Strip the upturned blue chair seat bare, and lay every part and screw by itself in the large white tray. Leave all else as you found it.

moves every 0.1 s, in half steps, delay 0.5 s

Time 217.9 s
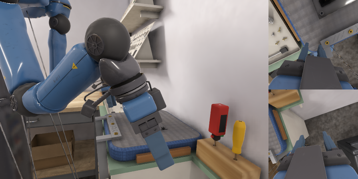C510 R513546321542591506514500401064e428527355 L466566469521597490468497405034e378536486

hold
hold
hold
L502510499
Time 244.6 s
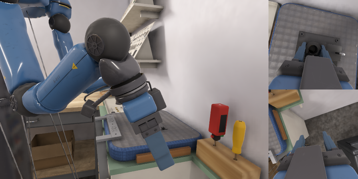C510 R513546321542591506514500401064e428527355 L515567449555582516527500404051e412534474

L520490582
L521494584
L517492581
L515490580
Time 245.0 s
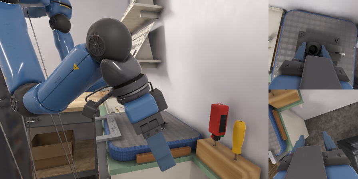C510 R514546321542591506514500401064e428527355 L516560454554582516527501404051e413533474

L509492581
L505492583
L499494584
L494494584
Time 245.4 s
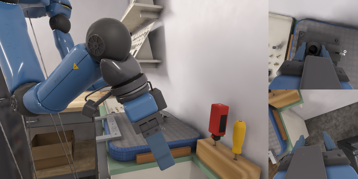C510 R514546321542591506514500401064e428527355 L521559473554582516527501404051e414533479

L493494582
L493492582
L492494583
L492494583
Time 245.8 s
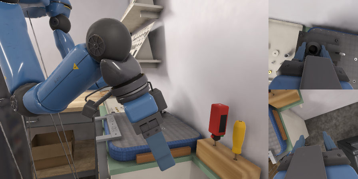C510 R514546321542591506514500401064e428527355 L524559491555582516527501404051e415533484

L493492582
L493492582
L492494583
L490500580
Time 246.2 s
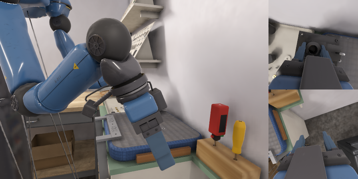C510 R514546321542591506514500401064e428527355 L524560511555582516527501404051e415533488

L492518567
L492538549
L492544527
L492536511
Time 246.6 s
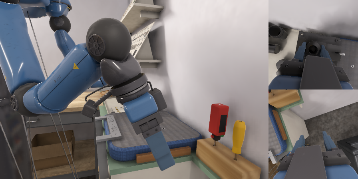C510 R514546321542591506514500401064e428527355 L523561530555582516527501404051e417532494

R496500497 L495528498
L495522494
L495518494
L495518496
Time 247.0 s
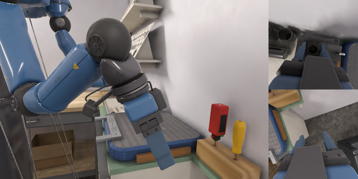C510 R514546321542591506514500401064e428527355 L522569544555582517527501404051e418531499

L496508497
L499502498497500499515
hold
hold
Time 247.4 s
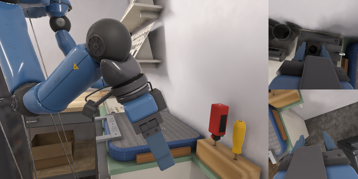C510 R514546321542591506514500401064e427527355 L522576545555582517527501404051e418531499

hold
L495504498500500500500
L497502499
hold
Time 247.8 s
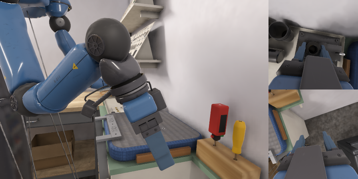C510 R513546321542591506514500401064e427527355 L522579545555582516527500404051e418531500

hold
L491476496
L483450493500500500494
L476434485498496501500
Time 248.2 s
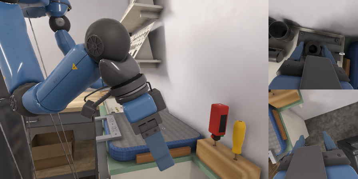C510 R513546321542591506514500401064e427527355 L522579545555582516527500404066e418531499

L472434472493492504500
L473456449488484506500
L474480428483476511500
L475492418481472512500
L474494416479470511500
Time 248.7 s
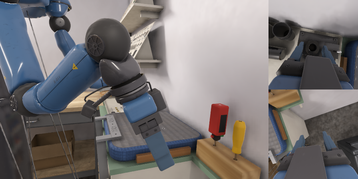C510 R513546321542591506514500401064e427527355 L520574544555582516527500404066e416532499

L474492416479470511500
L473492415479470511500
L472494416480470513500
L470496416480472513500
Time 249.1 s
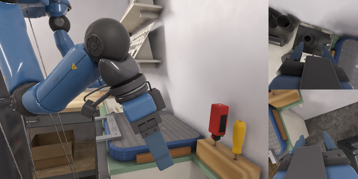C510 R513546321542591506514500401064e427527355 L514564533550585515539494408062e413533495

L468498417479472511500
L468500417479470511500
L465504417479470511500
L464504417479472511500
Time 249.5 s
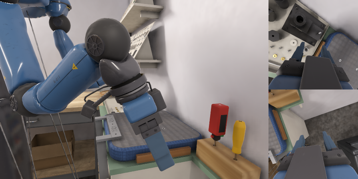C510 R513546321542591506514500401064e427527355 L508562515539591512560485421060e411534490

L464504417479472511500
L464504417479472511500
L464506417480472513500
L465504419480470513500
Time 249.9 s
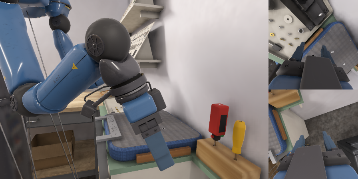C510 R513546321542591506514500401064e427527355 L501562497529595506577480440060e410535487

L465502419479470511500
L465502419479472511500
L464504417480472510500
L464504417480472510500
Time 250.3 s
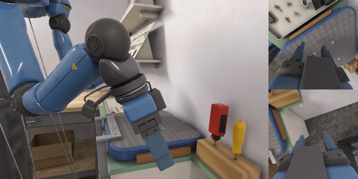C510 R513546321542591506514500401064e427527355 L494562481522597497589479459060e407535484

L466502418479472511500
L466504418479470511500
L468510422479472511500
L474514428480474510500
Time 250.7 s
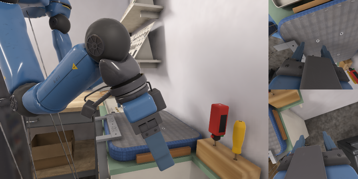C510 R513546321542591506514500401064e427527355 L485563460514598485598483486060e404536482

L482514444486480507500
L488512459488486504500
L493508479492492502500
hold
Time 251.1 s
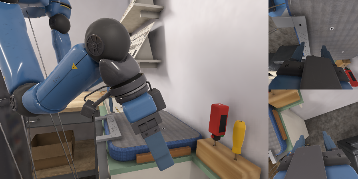C510 R513546321542591506514500401064e427527355 L477564442511596474599491510060e400536481

hold
hold
hold
L502498499
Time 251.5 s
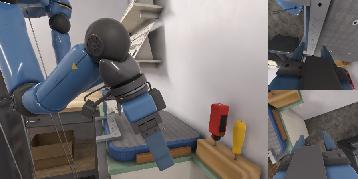C510 R513546321542591506514500401064e427527355 L473567429510593465596499527060e397537481

L503498496 B499500501
L506500495 B497501502
L508500494500502500500 B496502503
L507498492 B495502505
L511498490500502500500 B494502506
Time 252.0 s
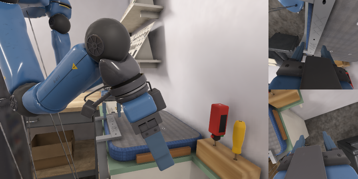C510 R513546321542591506514500401064e427527355 L472568428510593464596500528060e397537481

L516500487500502500500 B493502506
L519500484500504500500 B491503507
L519500481 B490504509
L519498481500502500500 B489504510
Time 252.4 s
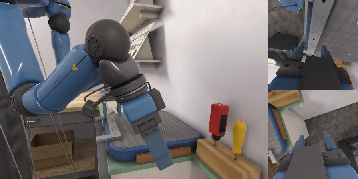C510 R513546322542591506514500401064e427527356 L473568428510593464596500527060e397537481

L521498480500504500500 B489504510
L524498476500506500500 B488504511
L526498475 B487504512
L527500474499504498500 B486505512
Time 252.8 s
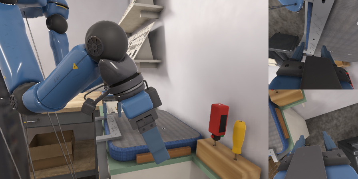C510 R512546326542591507516500401064e425527358 L473568428510593464596500527060e397536481

L528498472499506498500 B486505512
L529498474500506500500 B485505513
L529498474500504500500 B484505513
L530498471500504500500 B484506513
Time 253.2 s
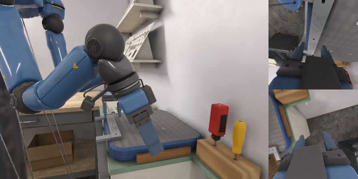C510 R510546332542591508520500402064e422527362 L473568428510593464596500527060e396534480

L530498471500506500500 B485505514
L531500473499506498500 B485505514
L531500473499504498500 B485505513
L530498471500504500500 B485505513
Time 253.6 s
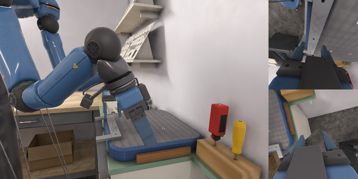C510 R508546339541591510523500403064e418527365 L473568428510593464596500527060e395532479

L528498472500506500500 B485505513
L527498474 B485505513
L527498474500504500500 B486505512
L526498475500504500500 B487505512
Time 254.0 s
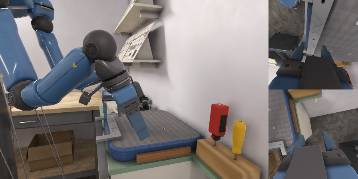C510 R504546348541591512528500404064e414527370 L473568429510593464596500528060e394529478

L525500478499504498500 B488505511
L523500479500504500500 B488504510
L521500480500504500500 B489503509
L519498481 B491503509
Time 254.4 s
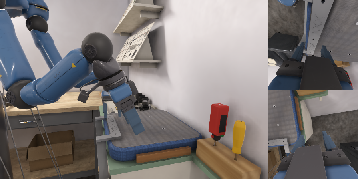C510 R500546355540591513531500405064e410527373 L473568428510593464596500528060e393524477

L517498485500502500500 B492503508
L516500487500504500500 B492503506
L514500488 B493502505
L509498491 B495502505
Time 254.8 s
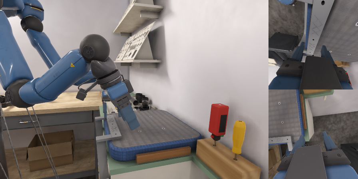C510 R497546361540591515535500406064e406527377 L473568429510593464596500528060e392519477

L508498494 B496502504
L505500497
L502500499500502500500 B499500501
hold
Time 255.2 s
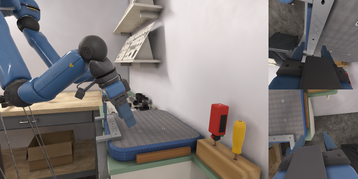C510 R495546365539591516537500407064e403527379 L473568429510593464596500528060e391515476

L502500499
hold
hold
L498502501
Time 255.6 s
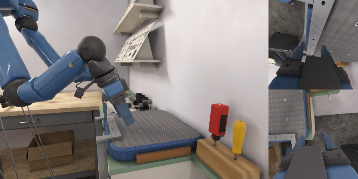C510 R493546367539591516538500407064e402527380 L473568429511593464596500529060e391513476

L497518499
L495534496
L496540493500502500500
L497536495
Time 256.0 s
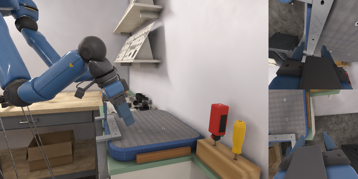C510 R494546367539591516538500408064e402527380 L473568429510593464596500528060e391513476

L498520496
L497506499
hold
hold
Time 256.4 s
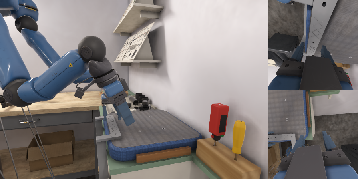C510 R494546368539591516538500407064e402527380 L472573428510593464596500528060e391513476

L500500500500500500460
L500500500500500500460
L500500500500500500460
L500500500
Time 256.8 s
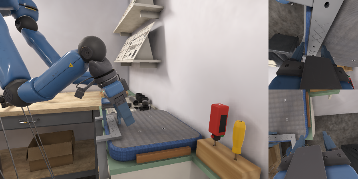C510 R494546367539591516538500407064e402527380 L472577428510593464596500527060e391513475

L500500500500500500460
L495500498500500500490
L495498498500500500490
L496500497500500500490
hold
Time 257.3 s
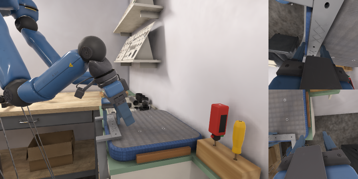C510 R494546367539591516538500408064e402527380 L472577428510593464596500527047e391513475

hold
hold
hold
L495478498
L495456498
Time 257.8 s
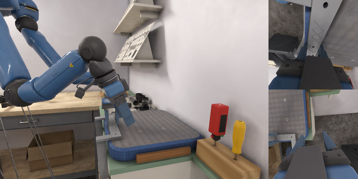C510 R494546368539591516538500408064e402527380 L473577428510593464596500527040e391513475

L491438496
L485434497
L473420496498500501500
L465406493499500503500
L466398491
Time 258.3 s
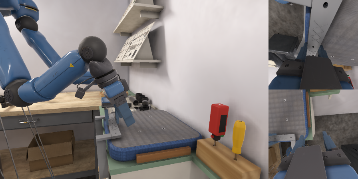C510 R494546368539591516538500407064e402527380 L472575428511593464596500527040e391513475

L469396492499500498500
L481392494502498487500
L494390501505498475500
L499396519508498469500
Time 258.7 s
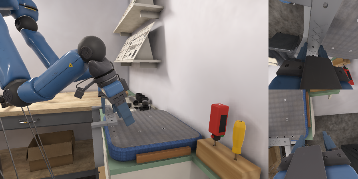C510 R494546367539591516538500407064e402527380 L469561427510593464596500527040e388515475

L498412539509498466500
L495440564509500466500
L493468585509502466500
L489486600508502464500
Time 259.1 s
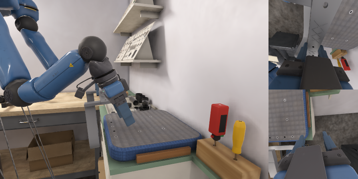C510 R494546367539591516538500408064e402527380 L463536426516593467596493528040e386516473

L488492606508500464500
L487496608511500465500
L486500607511500465500
L483508606509500466500
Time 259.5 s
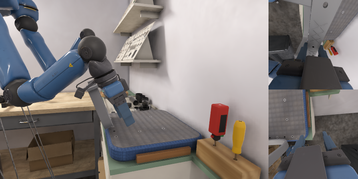C510 R494546367539591516538500408064e402527380 L462520436541587474590466527040e383519474

L482512604510500468500
L481518602510502468500
L481524602509502466500
L479526603509500466500
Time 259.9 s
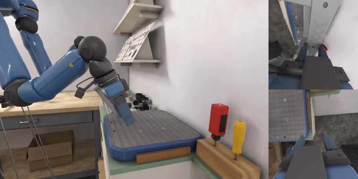C510 R494546368539591516538500408064e402527380 L459519460564574479577440522040e368529485

L478524601510500468500
L478524600508502469500
L478526601508500469500
L478526601510500468500
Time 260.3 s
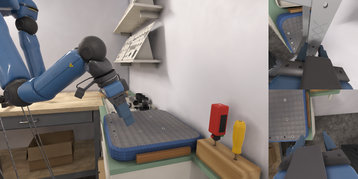C510 R494546368539591516538500408064e402527380 L456523483580556481559421516040e347536495

L478526601510500468500
L479526603510500468500
L478526601508500469500
L478526600508498471500
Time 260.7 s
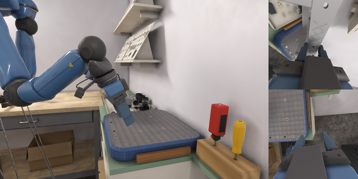C510 R494546368539591516538500408064e402527380 L451529505592535482537408510040e328537494

L477530598507496478500
L478534597
L480538596502498495500
L480540596
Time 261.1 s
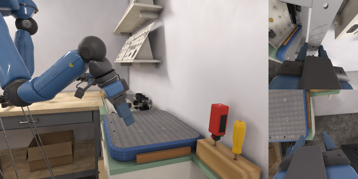C510 R494546368539591516538500408064e402527380 L447535528598512482513401503040e325537490

L480542596501496497500
L480542596501494497500
L479540594
L480538587
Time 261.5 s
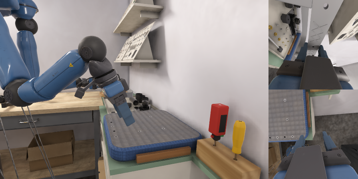C510 R494546368539591516538500408064e402527380 L442543550599501483501400500040e333537496

L483536576503498496500
L488534551503496496500
L494530528
L496530509
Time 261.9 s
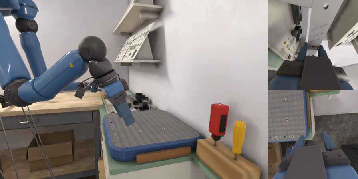C510 R494546368539591516538500408064e402527380 L437553572599500485500400500040e341535510

L498528501
L499530498
L499528498
L499516498
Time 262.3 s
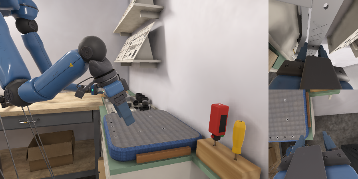C510 R494546368539591516538500408064e402527380 L434562587599500487499400500040e346530527

L500502500501500497514
L499498498
hold
hold
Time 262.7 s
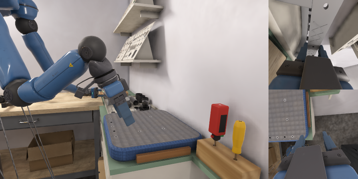C510 R494546368539591516538500407064e402527380 L434570588599500487500400500040e349528533

hold
hold
hold
hold
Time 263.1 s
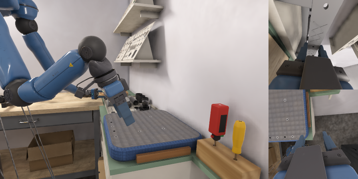C510 R494546368539591516538500408064e402527380 L434571588599499487499400500047e350526535

hold
L474500502
L447498507500500500540
L429484506
L425464499
